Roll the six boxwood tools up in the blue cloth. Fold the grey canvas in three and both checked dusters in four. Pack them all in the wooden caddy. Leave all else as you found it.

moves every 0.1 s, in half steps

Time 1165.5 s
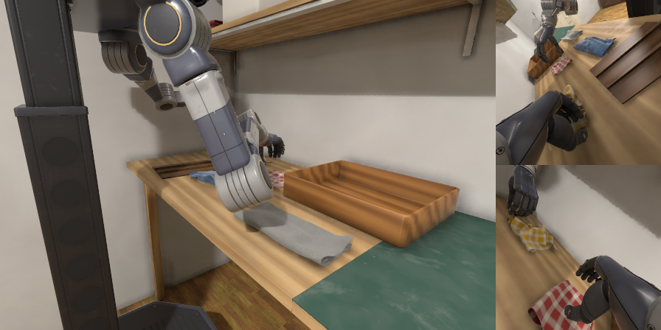C515 R521561484518593533545463581060t515509624i521584625m504584625r487585621l473587609e502543369 L477568560500600500453500588021t515471624i521435625m504435625r487434622l473432609e415507533

L504510491
L505506489
L509502486
L510502485
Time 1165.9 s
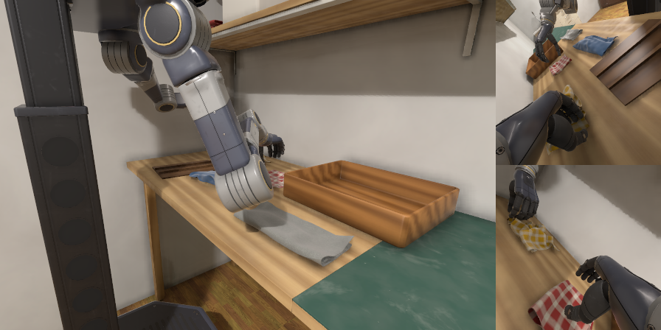C515 R521561484518593533545463581060t515509624i521584625m504584625r487585621l473587609e502543369 L478569559500600500453500588021t515471624i521435625m504435625r487434622l473432609e416508532

L508502484
L507502486
L504508491
L503512495
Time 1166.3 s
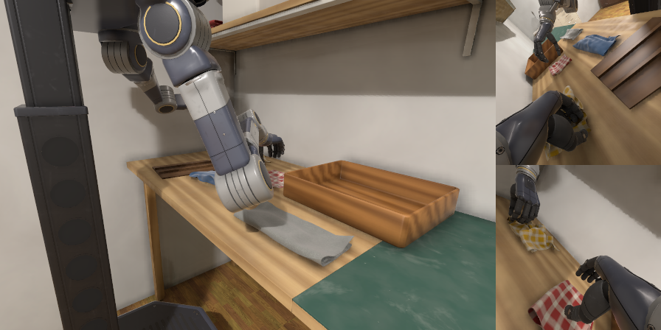C515 R521561484518593533545463581060t515509624i521584625m504584625r487585621l473587609e502543369 L480571556500600500453500588021t515471624i521435625m504435625r487434622l473432609e416510531

L500514496
L500512496
L499508497
L499502497
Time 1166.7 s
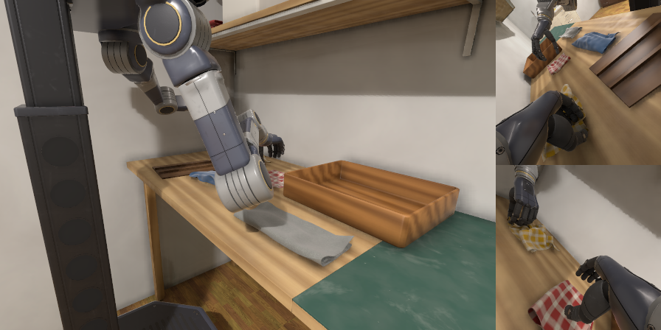C515 R521561484518593533545463581060t515509624i521584625m504584625r487585621l473587609e502543369 L480574556500600500453500588021t515471624i521435625m504435625r487434622l473432609e416510531

hold
hold
Lt500497500i500504500m500504500r500505500l500504500
Lt500496500m500505500r500506500
Lt500496500i500505500r500506500l500504500
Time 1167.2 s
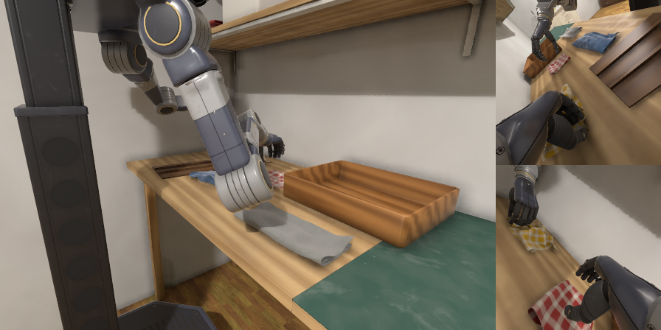C515 R521561484518593533545463581060t515509624i521584625m504584625r487585621l473587609e502543369 L480574556500600500453500588015t515468624i521438625m504439625r487439622l473436609e416511531

Lt500496500i500505500m500505500r500506500l500504500
Lt500496500i500505500m500505500r500506500l500504500
Li500505500m500505500r500506500l500504500
Lt500496500i500505500m500505500r500506499l500504500
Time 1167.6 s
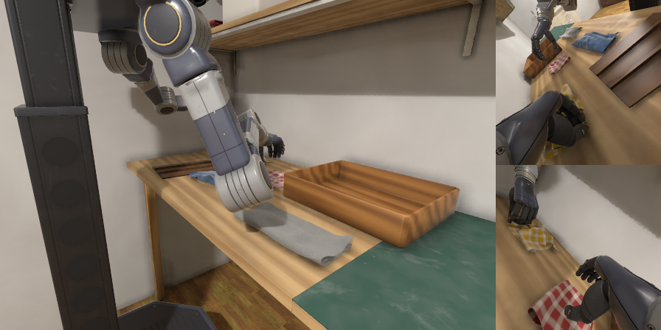C515 R521561484518593533545463581060t515509624i521584625m504584625r487585621l473587609e502543369 L480574556500600500453500588005t515464624i521444625m504444625r487446622l473441609e416511531

Lt500496500i500505500m500505500r500506499l500504500
Lt500496500i500505500m500505500r500506500l500504500
Lt500496500i500506499m500505500l500505500
Lt500495500i500506499m500505500l500505500
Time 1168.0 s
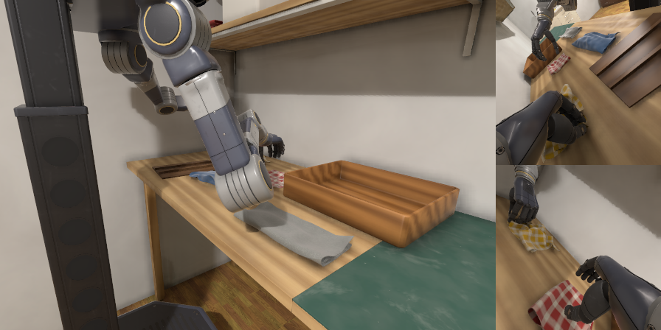C515 R521561484518593533545463581060t515509624i521584625m504584625r487585621l473587609e502543369 L480574556500600500453500588000t515463625i521448626m504449626r487452622l472446609e416511531

Lt500493500m500505500l500505500
Lt500494499i499504499m500502499l500504500
Lt501488496i499507498m500504498
Lt501483494i498511496m500506497
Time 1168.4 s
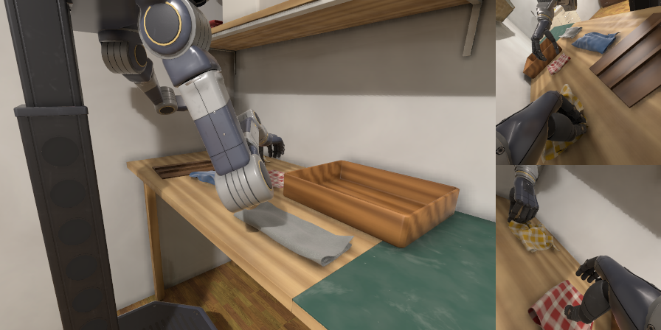C515 R521561484518593533545463581060t515509624i521584625m504584625r487585621l473587609e502543369 L480574556500600500453500588000t515462626i521448626m504451626r487453622l472451609e416511531

Lt502482494
hold
Lt502482494
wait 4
L499494497
L499488497
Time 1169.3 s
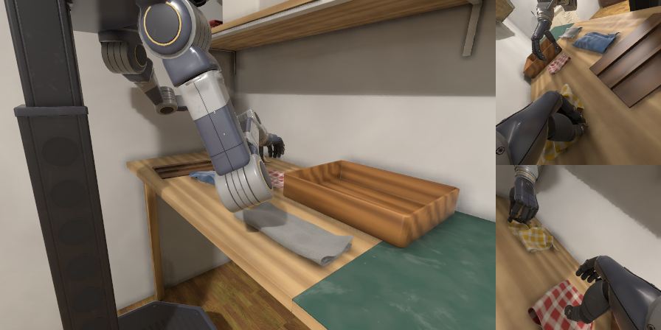C515 R521561484518593533545463581060t515509624i521584625m504584625r487585621l473587609e502543369 L480573556500600500453500588000t514462626i520449626m503452626r487453622l472451609e416510531

L499484497
L499482497
L498478499
L498474499e497486507
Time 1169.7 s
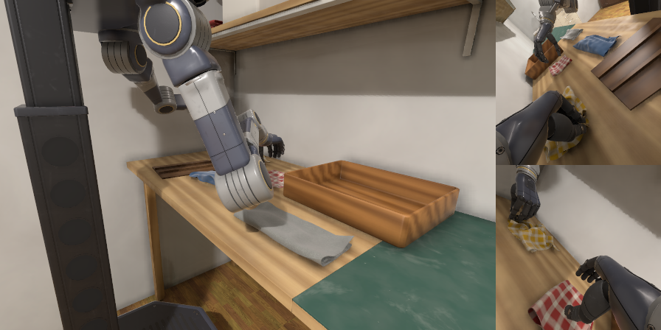C515 R521561484518593533545463581060t515509624i521584625m504584625r487585621l473587609e502543369 L480570556500600500453500588000t514462626i520449626m503452626r487453622l472451609e415510531

L499470497e496484509
L500470496
L499474497
L501478498
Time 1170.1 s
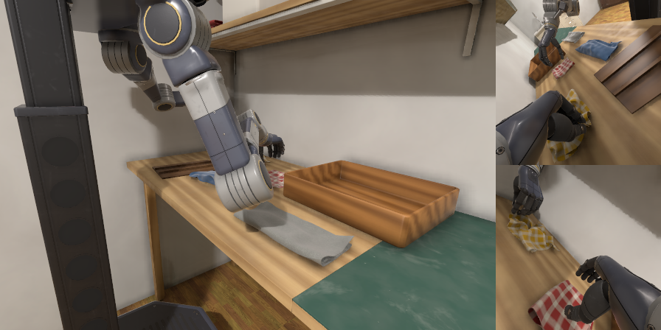C515 R521561484518593533545463581060t515509624i521584625m504584625r487585621l473587609e502543369 L480564556500600500453500588000t514462626i520449626m503452626r487453622l472451609e414507533

L501486498
hold
hold
hold
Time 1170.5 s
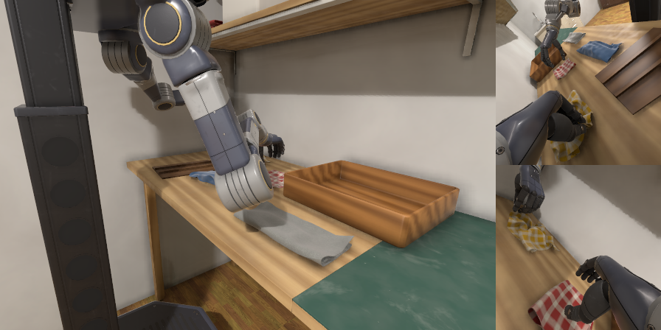C515 R521561484518593533545463581060t515509624i521584625m504584625r487585621l473587609e502543369 L480562556500600500453500588000t514462626i520449626m503452626r487453622l472451609e414507533

L498490495498494499500
L497480492495488497500
L499474488494486495500
L499472488492484494500
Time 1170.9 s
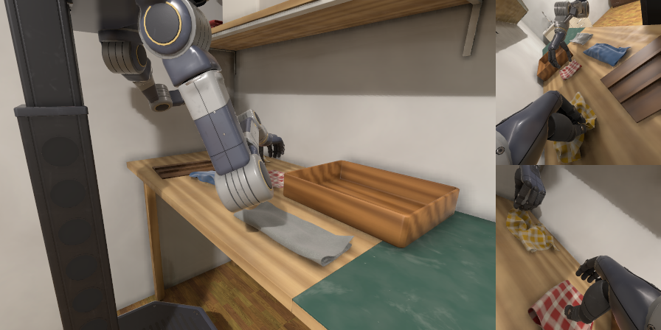C515 R521561484518593533545463581060t515509624i521584625m504584625r487585621l473587609e502543369 L480558554503600496446505584000t514462626i520449626m503452626r487453622l472451609e410508532

L499468488490480493500
L500468487490478493500
L499466484490478493500
L499464484490478493500e468508493
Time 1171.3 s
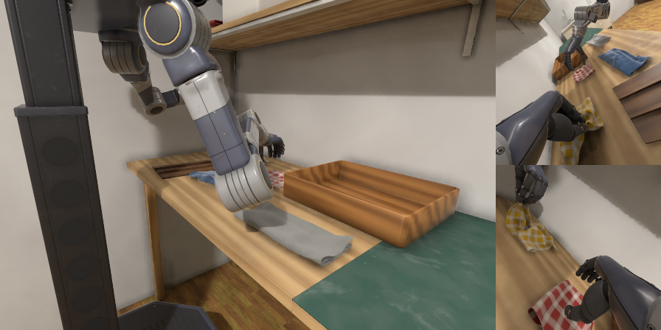C515 R521561484518593533545463581060t515509624i521584625m504584625r487585621l473587609e502543369 L481551552509599489433514573000t514462626i520449626m503452626r487453622l472451609e404511531

L500462487491478491500
L500464487492478489500
L501466485492478489500
L501466485492480489500
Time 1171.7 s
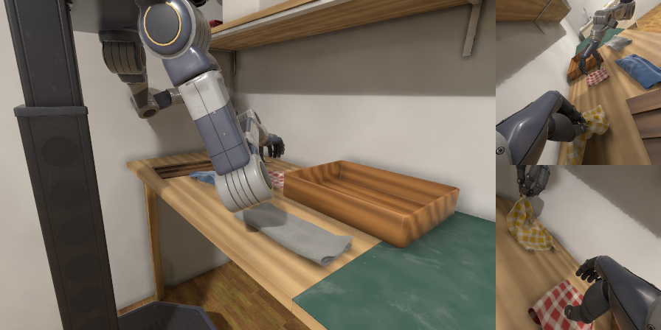C515 R521561484518593533545463581060t515509624i521584625m504584625r487585621l473587609e502543369 L481544549519597486423524559000t514462626i520449626m503452626r487453622l472451609e397514528

L501466485492480489500
L501468485492480489500
L503470486493480488500
L503470486493482488500
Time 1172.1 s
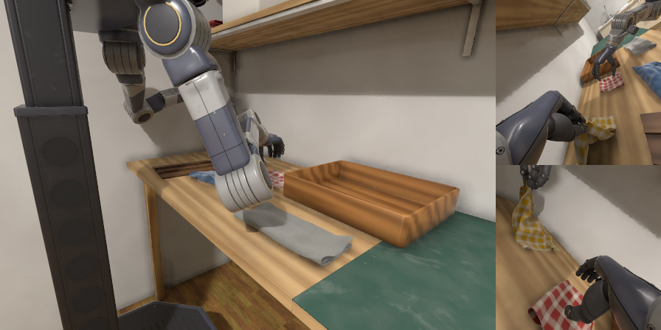C515 R521561484518593533545463581060t515509624i521584625m504584625r487585621l473587609e502543369 L482538547528595484418533547000t515462626i520449626m503452626r487453622l472451609e392519523

L501470485493482488500
L502470483494480486500
L503468484494480486500e479520474
L503468484495482487500
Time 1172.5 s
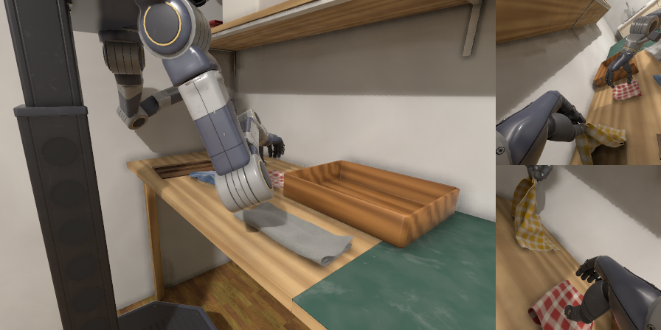C515 R521561484518593533545463581060t515509624i521584625m504584625r487585621l473587609e502543369 L483530543541590484416544531000t515462626i520449626m503452626r487453622l472451609e387524518

L503470484495482487500
L503470486495482487500
L503472486497482488500
L501472485499482488500
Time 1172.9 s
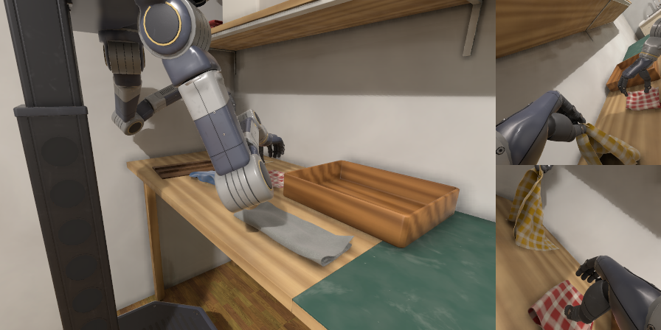C515 R521561484518593533545463581060t515509624i521584625m504584625r487585621l473587609e502543369 L484524541552585488417553518000t515462626i520449626m503452626r487453622l472451609e385529512

L501470485499482488500
L503468486498482490500
L503468486498482490500
L503468484499482488500
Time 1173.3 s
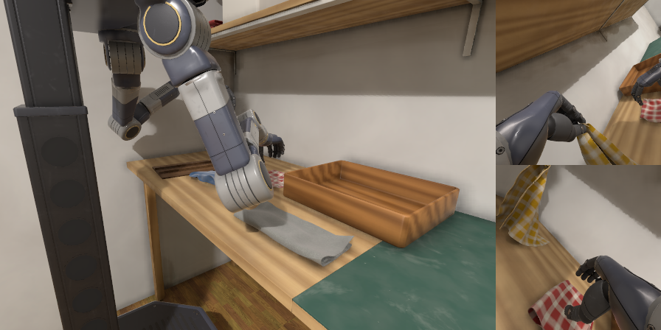C515 R521561484518593533545463581060t515509624i521584625m504584625r487585621l473587609e502543369 L485518539558581494419559508000t515462626i520449626m503452626r487453622l472451609e384533506

L503468486501482489500e496512480
L504468487500482491500e496508485
L503472488499484493500e500508487
L502476487501486494500e502508487
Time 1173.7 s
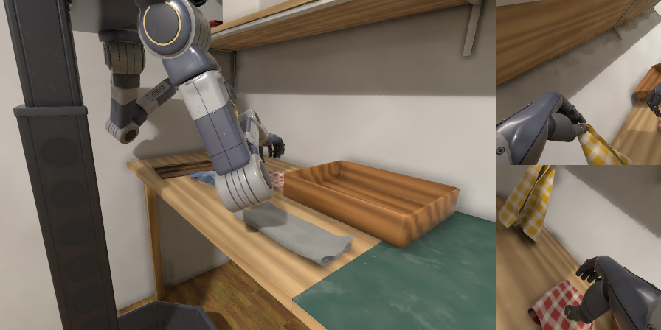C515 R521561484518593533545463581060t515509624i521584625m504584625r487585621l473587609e502543369 L486510536565576503424565496000t515462626i520449626m503452626r487453622l472451609e384535502

L501480489501488494500
L502482492501492494500
hold
L499496497
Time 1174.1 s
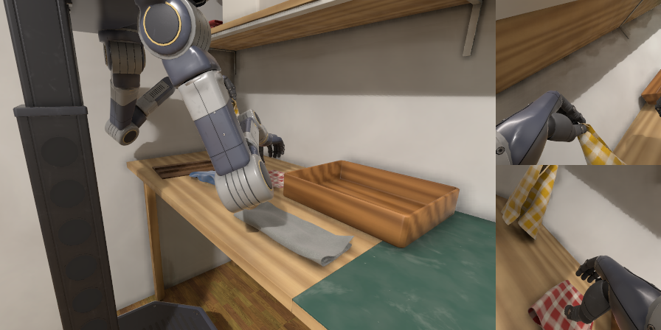C515 R521561484518593533545463581060t515509624i521584625m504584625r487585621l473587609e502543369 L487507535567574507426567493000t515462626i520449626m503452626r487453622l472451609e384537500

hold
L499498497500498500500
hold
hold
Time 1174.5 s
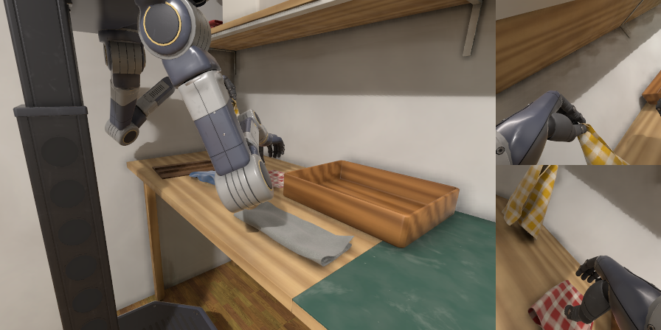C515 R521561484518593533545463581060t515509624i521584625m504584625r487585621l473587609e502543369 L487507535567574507426567492000t515462626i520449626m503452626r487453622l472451609e384537500

hold
hold
hold
hold
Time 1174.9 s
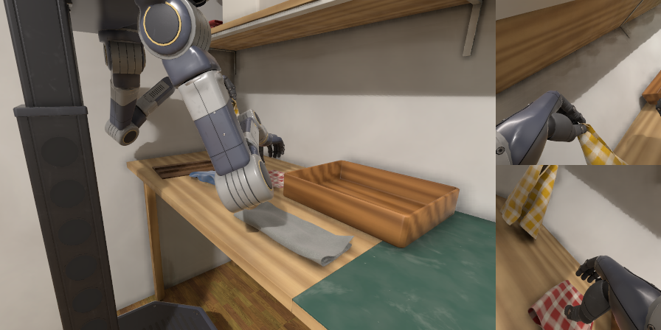C515 R521561484518593533545463581060t515509624i521584625m504584625r487585621l473587609e502543369 L487507535567574507426567492000t515462626i520449626m503452626r487453622l472451609e384537500

hold
hold
hold
hold
hold
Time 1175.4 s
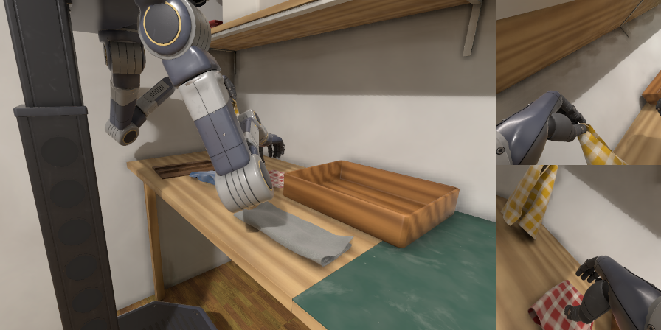C515 R521561484518593533545463581060t515509624i521584625m504584625r487585621l473587609e502543369 L487507535567574507426567492000t515462626i520449626m503452626r487453622l472451609e384537500

hold
hold
hold
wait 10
Rt500502500i500499500m500499500r500499500l500498500
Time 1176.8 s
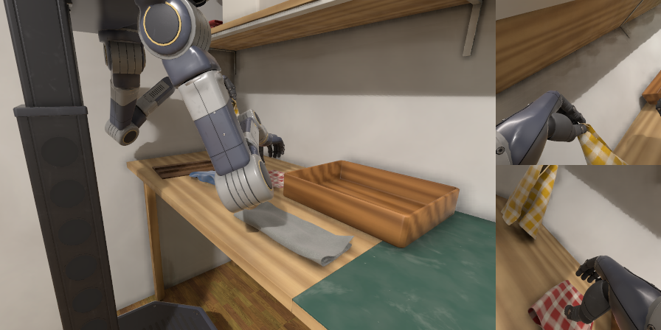C515 R521561484518593533545463581060t515509624i521584625m504584625r487585621l473587609e502543369 L487507535567574507426567492000t515462626i520449626m503452626r487453622l472451609e384537500

R499498502499500506500t500510500i500491500m500491500r500491500l500489500
R497494505498500513500t500513500i500488500m500488500r500488500l500487500
R497492507498500517500t500512500i500488500m500488500r500488500l500487500
R497492507499500520500t500510500i500489500m500490500r500489500l500494500
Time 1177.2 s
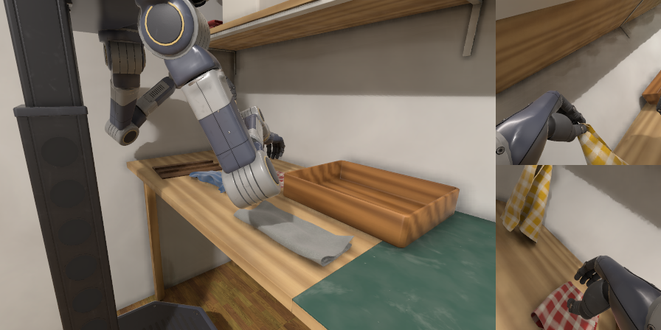C515 R521560485508595532548469582035t515522624i521572625m504572625r487572622l473573609e506542371 L487507535567574507426567492000t515462626i520449626m503452626r487453622l472451609e384537500

R497492507498500523500t500502500i500495500m500495500r500495500l500495500
R497492507499500526500t500503500i500496500m500496500r500496500
R496490509499500529500t500500499m500499500
R497490507499500530500t500505499i500496499m500498499
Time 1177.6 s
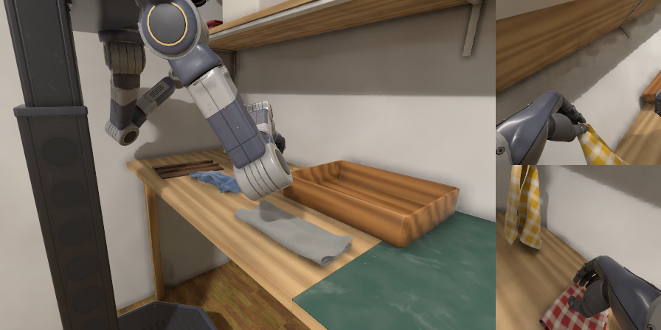C515 R519558488488595530554480582027t515525624i521567625m504567625r487567622l473569609e511539374 L487507535567574507426567492000t515462626i520449626m503452626r487453622l472451609e384537500

R497490507500502531500t500501500i500499500m500499500
R497492510502504532500t500505499i500497499
R497492510501506534500t500500501i500501501e519488511
R496490509501506534500i500501500
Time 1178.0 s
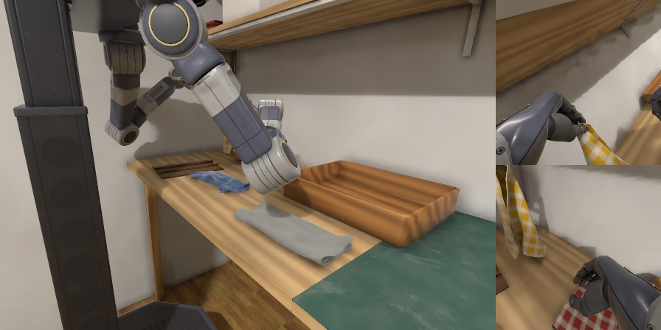C515 R518557490469590531559493580022t515529624i521564625m504566625r487567622l473569609e515536377 L487507535567574507426567492000t515462626i520449626m503452626r487453622l472451609e384537500

R495490511503508535500
R495490511502508537500i500501500
R493492510502510537500
R493492510503512535500
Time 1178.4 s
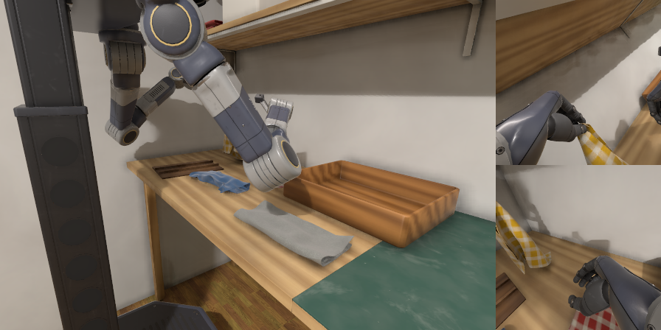C515 R516554493446576536565510576024t515527625i521566625m504566625r487567622l473569609e516536379 L487507535567574507426567492000t515462626i520449626m503452626r487453622l472451609e384537500

R492494512504512533500
R491494514504512533500
R489494513505512531500
R489494513506514529500
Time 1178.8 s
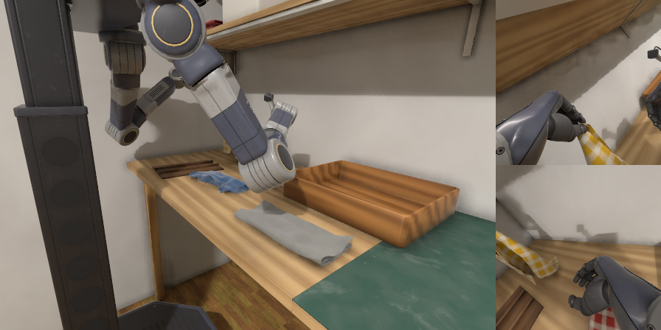C515 R513552497433559544567524570024t515527625i521566625m504566625r487567622l473569609e513538381 L487507535567574507426567492000t515462626i520449626m503452626r487453622l472451609e384537500

R489494514506514529500
R486494515505514527500
R486496515504514524500
R485496517505512522500
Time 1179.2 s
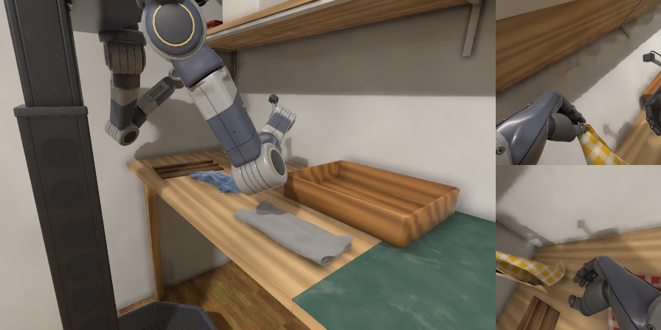C515 R510551501427543553568536564024t515527625i521566625m504566625r487567622l473569609e510540382 L487507535567574507426567492000t515462626i520449626m503452626r487453622l472451609e384537500

R482496518504510520500
R482496518504510515500e495502506
R481496520503510512500
R481498522504508511500t500504500i500496500m500496500r500496500l500496500
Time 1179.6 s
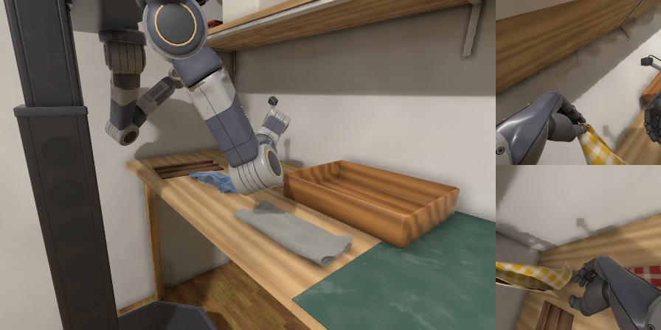C515 R506550506427533560568542560024t515527625i521566625m504566625r487567622l473569609e508541384 L487507535567574507426567492000t515462626i520449626m503452626r487453622l472451609e384537500

R481498522503504508500t500505499i500498500m500499500
R477502524500502504500t500504500i500497500m500497500r500497500l500497500
R463516535t500505499i500497500
R448530544t500499500i500499500m500499500l500499500
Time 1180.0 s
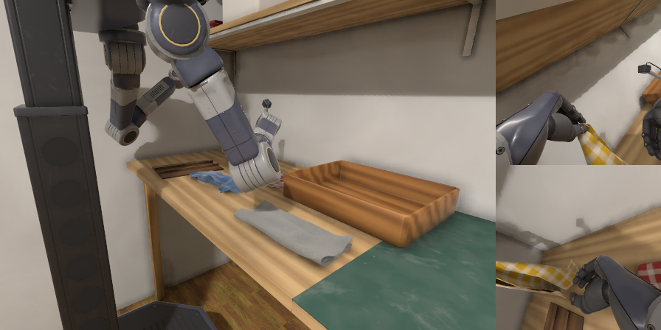C515 R499552514427531561567544559015t515533624i521562626m504563625r487563622l473566609e507541389 L487507535567574507426567492000t515462626i520449626m503452626r487453622l472451609e384537500

R444538542t500499500i500499500
R452536535
R471520519
R491504505
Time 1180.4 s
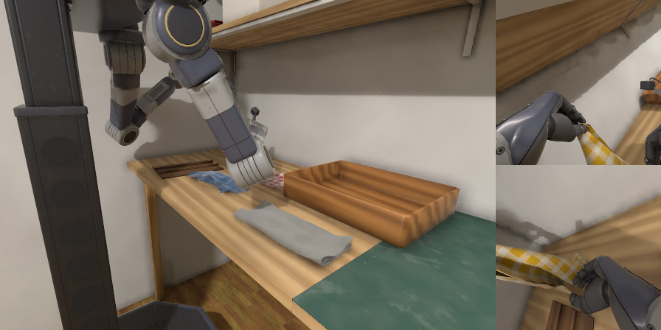C515 R491558520427531561567544559016t515531624i521562626m504563625r487563622l473565609e505541395 L487507535567574507426567492000t515462626i520449626m503452626r487453622l472451609e384537500

hold
hold
hold
R494498499
R487498500
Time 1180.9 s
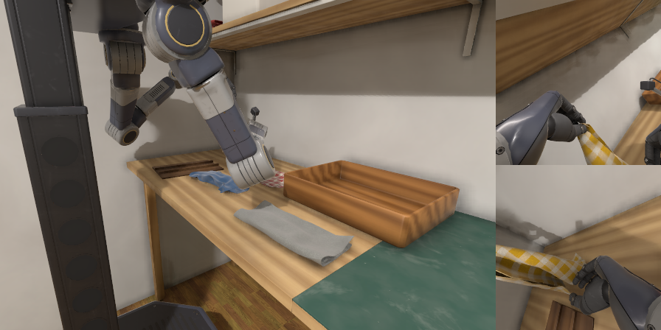C515 R491558520427531561568544559016t515531624i521562626m504563625r487563622l473565609e505541395 L487507535567574507426567492000t515462626i520449626m503452626r487453622l472451609e384537500

R483498503e503498504
R483498503e504496506
R483500507 L499498497
R481504511
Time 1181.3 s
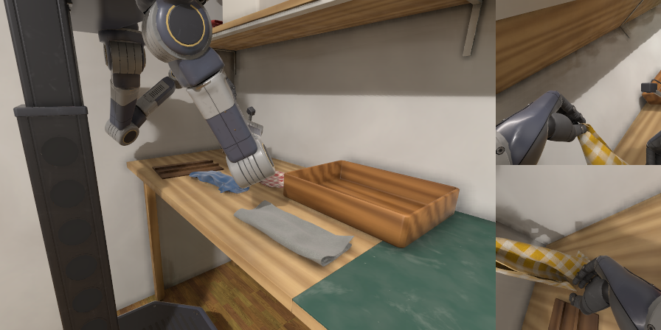C515 R487558522427531561568544559016t515531624i521562626m504563625r487563622l473565609e505540396 L487507535567574507426567492000t515462626i520449626m503452626r487453622l472451609e384537499

R480506513
R482506514
R485508513
R488506507
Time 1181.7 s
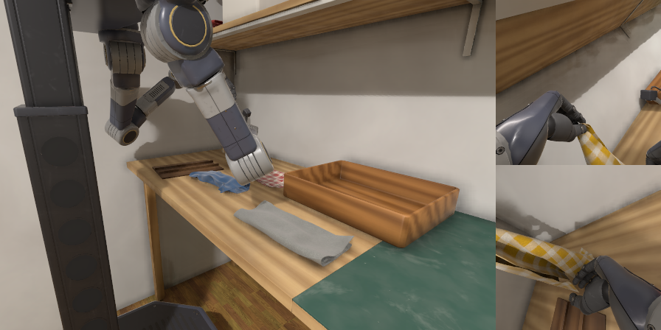C515 R484560525427531561568544559016t515531624i521562626m504563625r487563622l473565609e505540400 L486507535567574507426567492000t515462626i520449626m503452626r487453622l472451609e384537499

R494502504
hold
R499498497
hold
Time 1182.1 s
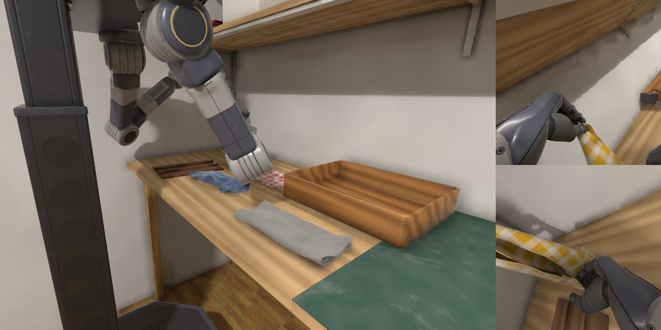C515 R482561526427531561568544559016t515531624i521562626m504563625r487563622l473565609e504540400 L487507535567574507426567492000t515462626i520449626m503452626r487453622l472451609e384537499

hold
hold
hold
hold
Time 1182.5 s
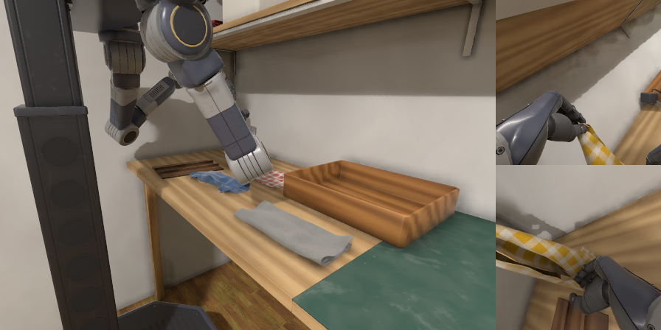C515 R482561526427531561568544559016t515531624i521562626m504563625r487563622l473565609e504540400 L487507535567574507426567492000t515462626i520449626m503452626r487453622l472451609e384537499

hold
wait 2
R501498498t500503500i500496500m500496500r500497500l500497500
R503500499t500504500i500494500m500495500r500495500l500496500
R504502502t500505500i500494500m500495500r500495500l500496500
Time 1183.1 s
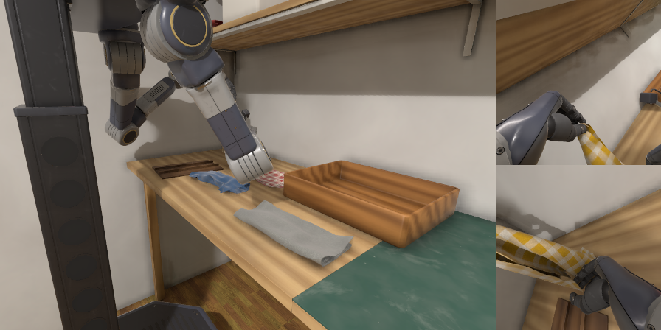C515 R483561526427531561568544559011t515533624i521559626m504560625r487561622l473562609e504540400 L486507535567574507426567492000t515462626i520449626m503452626r487453622l472451609e384537499

R504500502t500504500i500494500m500495500r500495500l500496500
R503500499t500504500i500494500m500495500r500495500l500496500
R503500499t500504500i500494499m500495500r500495500l500496500
Rt500504500i500493499m500494500r500495500l500496500
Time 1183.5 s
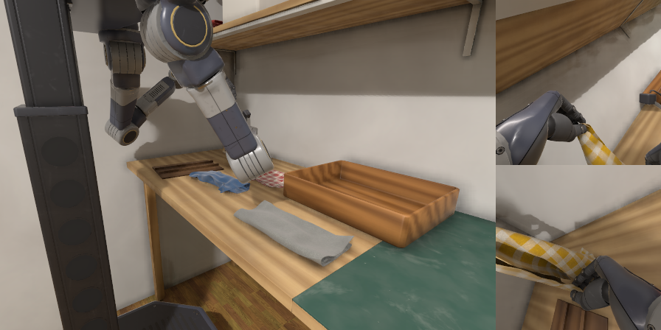C515 R483561527427531561568544559000t515538624i521552626m504554626r487555622l472557609e505539401 L487507535567574507426567492000t515462626i520449626m503452626r487453622l472451609e384537499

Rt500505500m500494500r500495500l500496500
Rt500506500i500495499m500494500r500495500l500495500
Rt500507499r500495500l500495500
Rt500507498m500498499l500495500
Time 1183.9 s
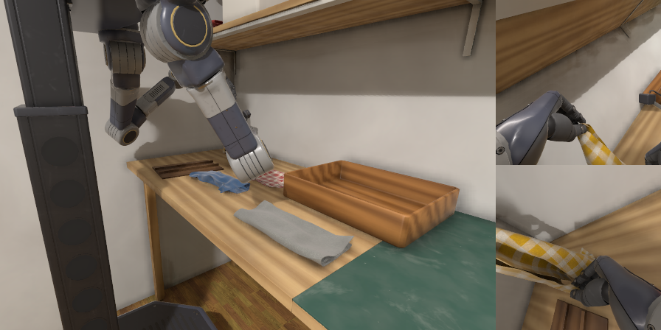C515 R483561527427531561568544559000t515538626i522551626m504549627r487549622l472552609e505539401 L487507535567574507426567492000t515462626i520449626m503452626r487453622l472451609e384537499

Rt501513496i499493498m501496498
Rt502518494i498490497m501495497
hold
hold
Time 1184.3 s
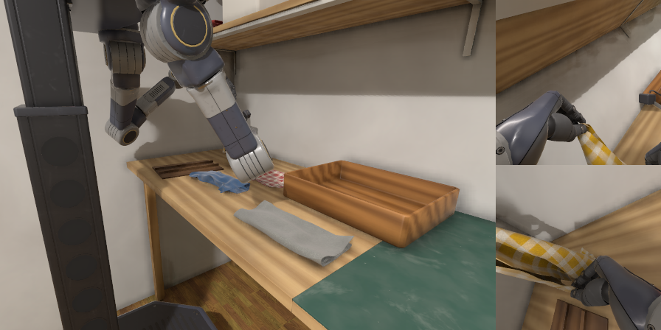C515 R483561527427531561568544559000t515539625i521550626m504548626r487547622l472549609e505539401 L487507535567574507426567492000t515462626i520449626m503452626r487453622l472451609e384537499

Rt502517494
hold
hold
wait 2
R500498496
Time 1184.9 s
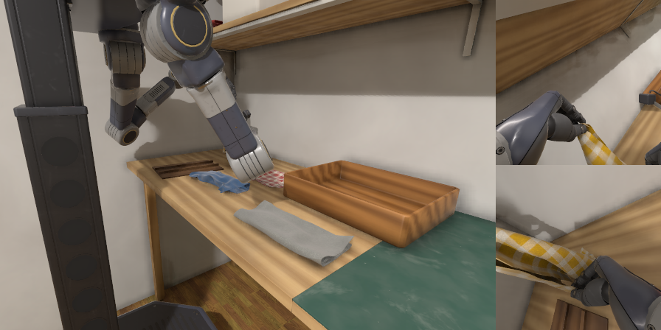C515 R483561527427531561568544559000t515539625i521550626m504548626r487547622l472549609e505539401 L487507535567574507426567492000t515462626i520449626m503452626r487453622l472451609e384537499

R501494489500500496500
R504490482500500491500 L498500499499498502500
R506486474499500488500 L498500499499496502500
R506484470498500486500 L498498499501496503500
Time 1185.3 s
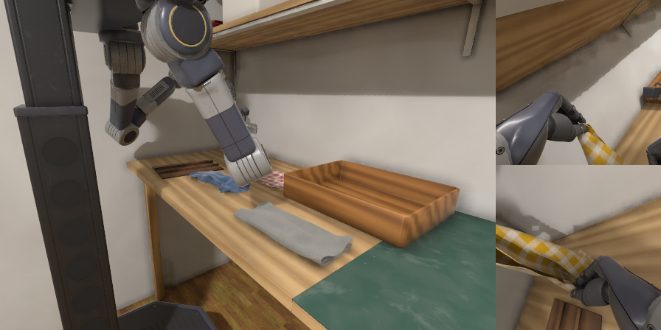C515 R485560523429536561571540559000t515539625i521550626m504548626r487547622l472549609e504540398 L486508536566575508426566490000t515462626i520449626m503452626r487453622l472451609e384537500

R507482468497502483500 L498498499501494503500
R509480469497502483500 L497498501500494500500
R510480469497500483500 L497498501500494500500
R510480469497498483500e505502485 L497498501499496502500
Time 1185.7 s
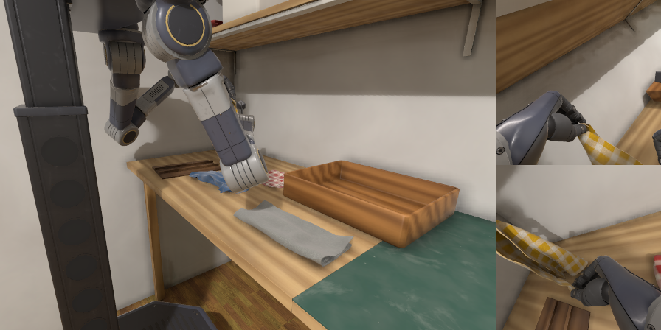C515 R487556517435546561576532557000t514539625i521550626m504548626r487547622l472549609e502543394 L486508537565575511426566487000t515462626i520449626m503452626r487453622l472451609e384537499

R510480471495498482500e506500487 L498498499499496502500
R512480475496500480500e503500490 L498498499501494503500
R512480475496500480500 L498498499
R514478476497500479500 L497498501499496502500
